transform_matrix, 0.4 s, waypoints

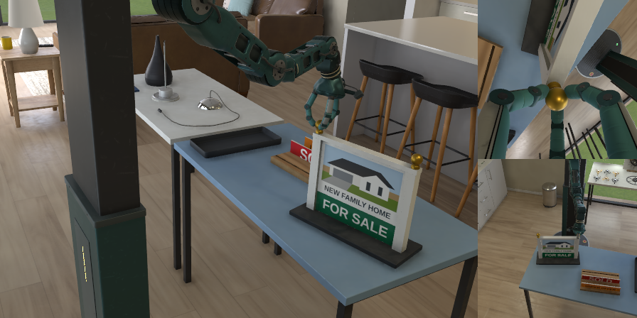R 618 162 314, -23 -2 -97, -97 -7 23, 24, tips 0 -21 151, 17 10 150, -17 10 150. Base. Camera -405 -1027 890, 48 78 -41, 86 -51 3
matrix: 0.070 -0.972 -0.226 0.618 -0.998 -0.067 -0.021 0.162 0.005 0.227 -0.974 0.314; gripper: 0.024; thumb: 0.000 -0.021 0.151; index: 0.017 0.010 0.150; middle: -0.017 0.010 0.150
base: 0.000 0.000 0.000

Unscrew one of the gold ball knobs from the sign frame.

matrix: -0.186 -0.958 -0.221 0.619 -0.983 0.180 0.044 0.161 -0.002 0.225 -0.974 0.316; gripper: 0.027; thumb: 0.000 -0.024 0.151; index: 0.019 0.011 0.151; middle: -0.018 0.010 0.151
